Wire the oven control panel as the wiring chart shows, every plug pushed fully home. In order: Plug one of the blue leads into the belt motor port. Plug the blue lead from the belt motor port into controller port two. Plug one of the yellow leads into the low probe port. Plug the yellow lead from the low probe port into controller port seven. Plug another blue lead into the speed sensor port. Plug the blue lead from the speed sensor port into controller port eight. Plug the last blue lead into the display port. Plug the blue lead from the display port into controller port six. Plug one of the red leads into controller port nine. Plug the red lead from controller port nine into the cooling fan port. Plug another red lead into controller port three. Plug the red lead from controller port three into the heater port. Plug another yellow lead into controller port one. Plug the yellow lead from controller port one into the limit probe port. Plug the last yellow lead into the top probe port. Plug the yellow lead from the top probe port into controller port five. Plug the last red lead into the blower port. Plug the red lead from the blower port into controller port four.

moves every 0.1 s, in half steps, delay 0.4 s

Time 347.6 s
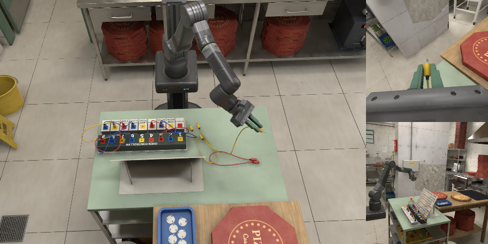C554 R580796452576552460446514417014e508725556

R477428513494496497500
R477428513494496497500
R477428513494496497500
R479428512492496498500
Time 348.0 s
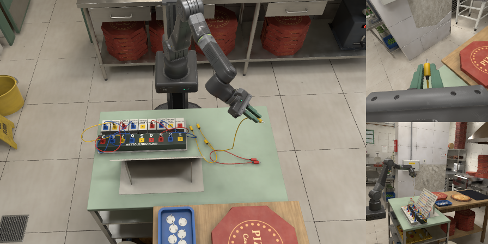C554 R576781454578549461450512414014e503721562

R478430510492498498500
R479432512492498498500
R479436512492498498500
R479440512492498498500
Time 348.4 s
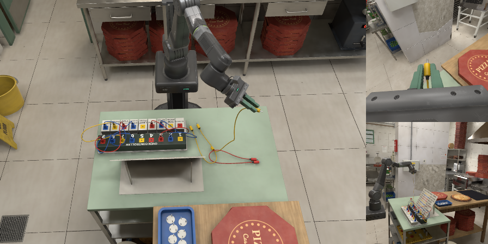C554 R571764457580545461453508412014e499718569

R481448511495500498500
R483454510495500498500
R486460508495500498500
R488466507495500498500
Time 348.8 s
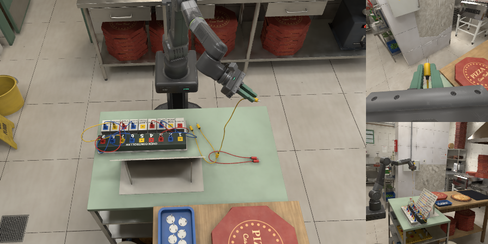C554 R567752458581542460454504411014e496716572

R490472506
R490478506497500499500
R491488505
R491494505
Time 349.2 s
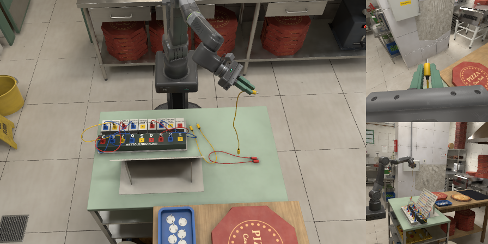C554 R564742460582539458454501411014e494715576

hold
hold
hold
hold
